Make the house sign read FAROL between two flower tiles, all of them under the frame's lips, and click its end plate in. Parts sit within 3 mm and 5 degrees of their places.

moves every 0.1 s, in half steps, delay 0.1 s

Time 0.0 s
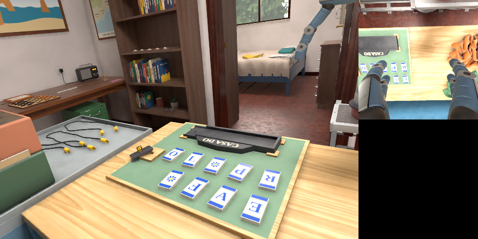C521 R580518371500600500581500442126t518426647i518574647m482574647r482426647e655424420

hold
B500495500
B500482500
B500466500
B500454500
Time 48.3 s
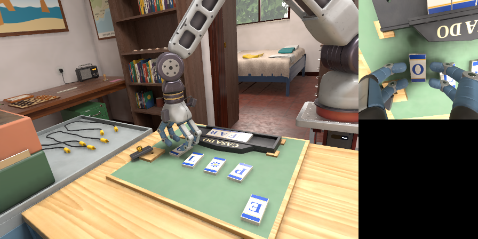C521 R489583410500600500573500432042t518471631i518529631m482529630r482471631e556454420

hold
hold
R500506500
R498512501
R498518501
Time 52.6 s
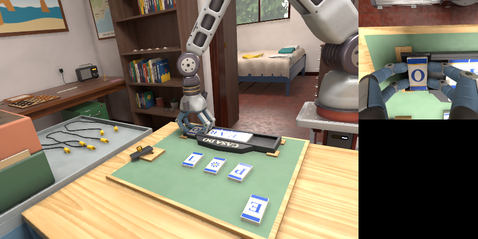C521 R504587439501600500582499442036t518473630i518525630m482525630r482474630e560449435

Rt500498500i500503500
Ri500501500r500497500
R499496498494500494500
R501492497490500488500
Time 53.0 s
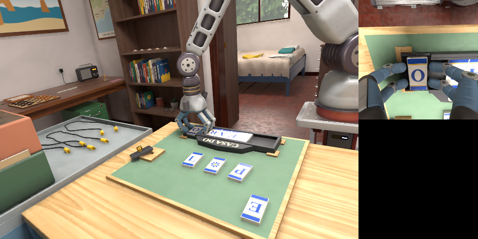C521 R504587439501600500582499442041t518471630i518528630m482528630r482471630e560449435

R505492497490498485500i500501500m500501500r500501500
R511494491490498485500
R522496483494500490500
R534498476
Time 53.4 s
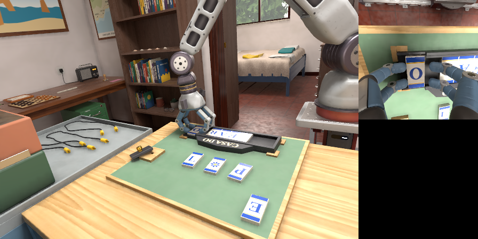C521 R506585437512599492581485443042t518471630i518528630m482528630r482471630e559450436

R543498470
R544500469
R541500471
R536500475
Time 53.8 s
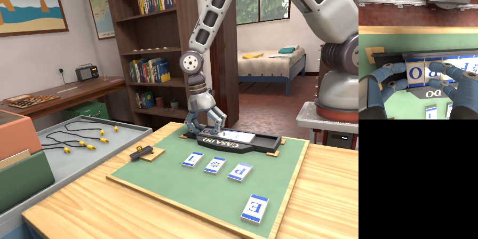C521 R515585431512599492581485443042t518471630i518528630m482528630r482471630e563447434

R524500485t500500501r500500501
R512500492
hold
Rr500501500
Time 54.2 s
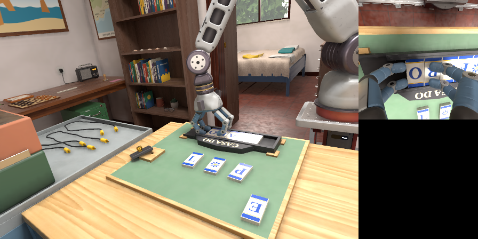C521 R519585428512599492581485443042t518470631i518528630m482528630r482470631e565445432

Rt500501500
hold
R500500500
R502494499
R502484499r500501500
R499476498500502500500
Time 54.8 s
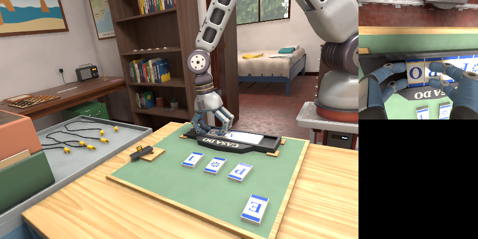C521 R519584428512599492581485443042t518471631i518528630m482528630r482471631e566445432

R496470498501508502500
R494472490504524500500
R490480480506546498500r500499500
R482490471509572499500
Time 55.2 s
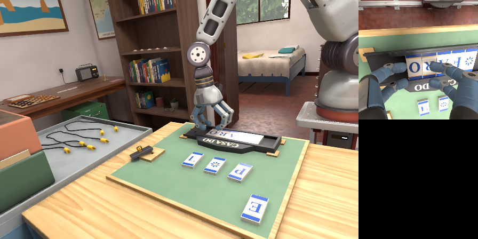C521 R519579427512599492576486436041t518471631i518528630m482528630r482472631e570442431

R477496465511590498500
R476500459512600497500
R475498457512604497500
R475500457511606498500
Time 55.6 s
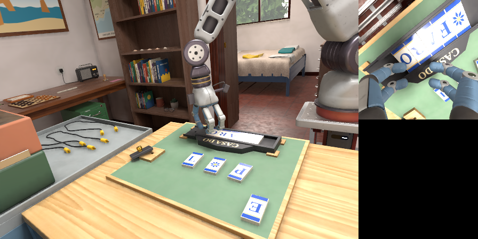C521 R514577420509599494523492403041t518471631i518528630m482528630r482471631e569442427

R473500458509608499500
R476500459508608502500
R476500459508606502500
R476500459507606500500
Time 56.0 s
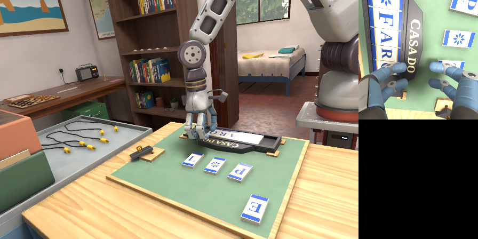C521 R508577411505600497446500416041t518471631i518528630m482528630r482471631e567444422

R473502458506606501500
R474506460504606502500
R476512459504606502500
R477518460504600502500
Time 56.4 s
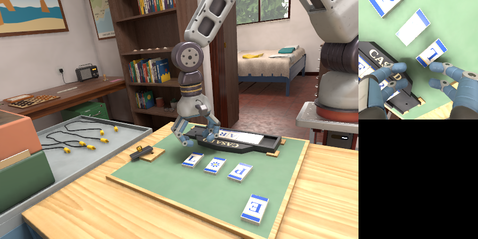C521 R502578401502600499402502479041t518471631i518528630m482528630r482471631e565447416

R479522464501590502500
R484520475501566502500
R490518485501542502500
R495512492501522502500
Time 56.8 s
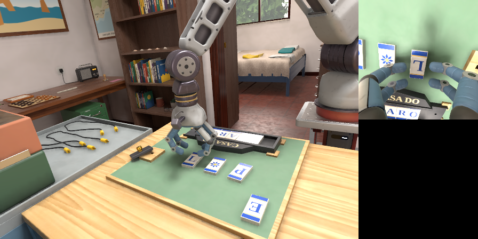C521 R498582394501600500411500546041t518471631i518528630m482528630r482471631e560452411

R499508498
R500504500
hold
hold
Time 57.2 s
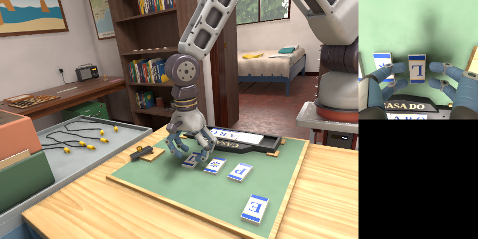C521 R497584393500600500414500551041t518471631i518528630m482528630r482471631e560452410

hold
R500504500
R501510502500502500500
R501518502
R500520500t500502500i500499501m500499501r500502500
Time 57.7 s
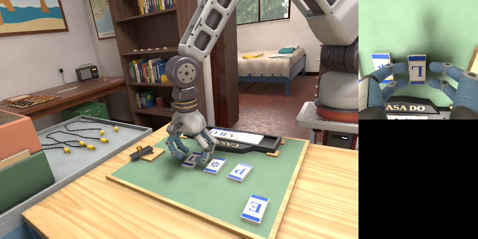C521 R497585393500600500414500552041t518471631i518528630m482528630r482471631e559453410

R500518500t500505500i500495500m500496500r500505500
R502512499i500495500m500495500
R500506500i500495500m500495500r500505500
R500502500t500497500i500500501m500495500r500505500
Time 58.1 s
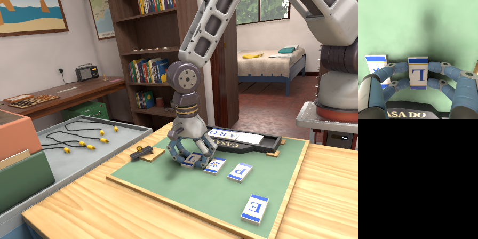C521 R498589393500600500414500552034t518475631i518525630m482525630r482475631e557455410

Rt500499499i500497499m500497499r500503499
Rt500504498i500491496m500492496r500509496
Rt500509496i500485493m500486493r500514493
Rr500515494
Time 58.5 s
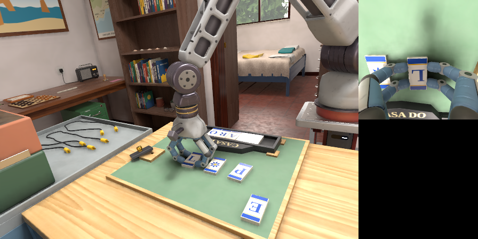C521 R498589393500600500414500552031t518475630i518523629m482523630r482476630e557455410

hold
R500490500r500514494
R500480500
R501468502500498500500
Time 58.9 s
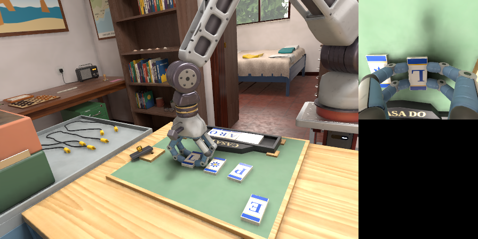C521 R498587393500600500414500552031t518476630i518522629m482523629r482476630e558454410

R500460504500492500500
R501458513500476500500
R502464525500454500500
R503478538500428500500
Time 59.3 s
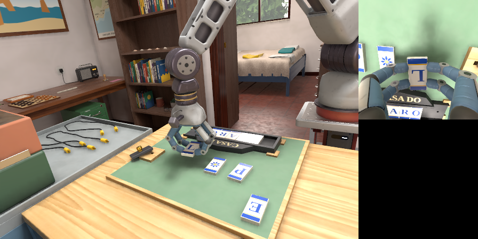C521 R498578396500600500406500535031t518476630i518522629m482523629r482476630e563449413

R507490548499408498500
R507496552500398500500
R506498553500394500500
R507500555502394499500
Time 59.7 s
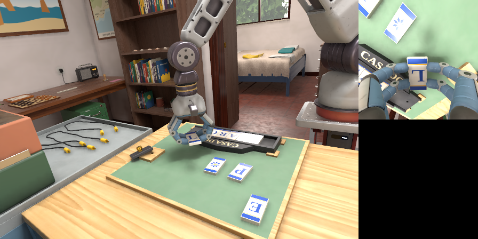C521 R499577407500600500407500463031t518476630i518522629m482523629r482476630e564447419

R507500555500394500500
R507500555500392500500
R507500555500392500500
R507498555501394502500
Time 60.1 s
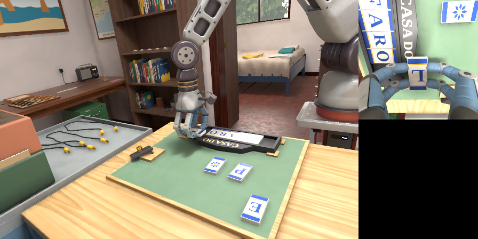C521 R501577418500600500453500412031t518476630i518522629m482523629r482476630e565446423

R507500555501394502500
R508504554502392499500
R508506554502394499500
R506510551500400500500
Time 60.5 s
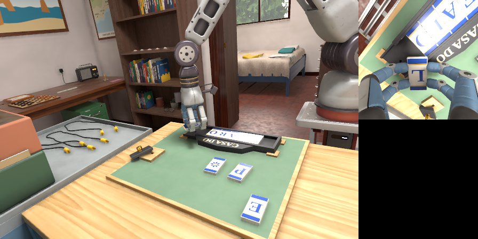C521 R502577430500600500531500405031t518476630i518522629m482523629r482476630e566445429

R505514544500410500500
R504516533501432502500
R502514522501458502500
R502510511502480499500
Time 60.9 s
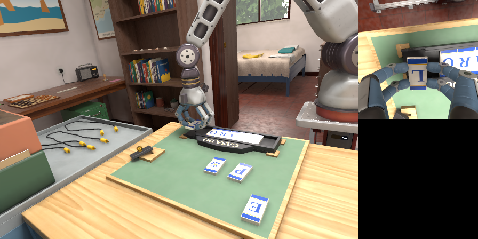C521 R503581439500600500580500440031t518476630i518522629m482523629r482476630e564446435

R501506502
R500502500500498500500
hold
R500500500
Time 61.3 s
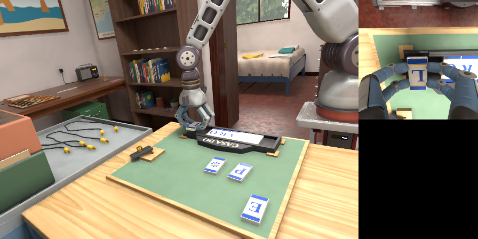C521 R503582439500600500582500443031t518476630i518522629m482523629r482476630e564446435

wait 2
R500506500
R501512502500502500500
R499518503
R499520503t500506498i500491497m500491497r500511496
